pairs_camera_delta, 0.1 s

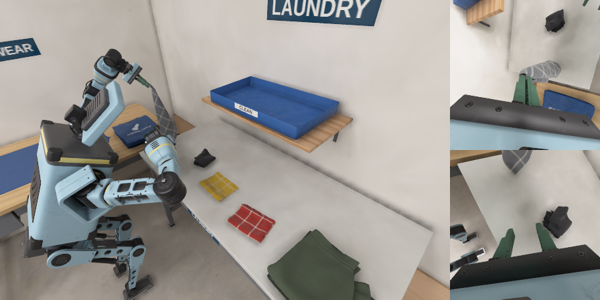R -302 4 1199, 10 29 95, 85 -53 8, 45. L -441 -370 1249, 65 48 58, -62 78 5, 2. Base. Camera 860, -6 -80 -59

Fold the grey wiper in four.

R: position x=-4 y=-10 z=+7 rotation rx=+4.7 ry=-2.8 rz=+4.6 | L: position x=+2 y=-1 z=+0 rotation rx=+3.0 ry=+1.6 rz=+2.6 grip=-1
